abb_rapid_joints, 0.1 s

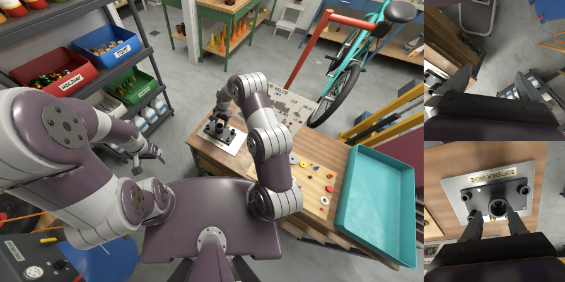R joints -14 53 10 80 1 37 47, 522 -73 139, 0 1 -100, 56 83 1, 52. L joints 19 -13 24 141 0 28 -19, 236 248 280, 0 0 -100, 0 100 0, 94. Torso joints 850. Base. Camera 8 -1 858, 48 -1 -88, -3 -100 0
T_ROB_R: MoveAbsJ [-13.7,53.1,10.4,79.8,1.0,36.8,46.7], vmax, fine, tool0;
T_ROB_R: g_MoveTo 52.0;
T_ROB_L: MoveAbsJ [18.8,-13.4,24.2,141.5,0.1,27.8,-18.9], vmax, fine, tool0;
T_ROB_L: g_MoveTo 94.0;
Set_torso [850.5];
Set_base [0.0,0.0,0.0];

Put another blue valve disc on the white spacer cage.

T_ROB_R: MoveAbsJ [-11.5,47.0,13.9,88.1,1.1,31.1,43.1], vmax, fine, tool0;
T_ROB_L: MoveAbsJ [18.7,-13.5,24.2,141.5,0.1,27.8,-18.8], vmax, fine, tool0;
